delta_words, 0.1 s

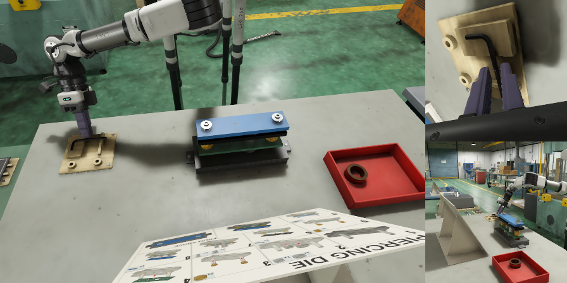R -363 530 454, 7 86 -50, -11 51 85, 13. Base. Camera 568, 0 78 62, 100 1 0

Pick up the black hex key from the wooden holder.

R right 2 down 4 near 2 B500500500
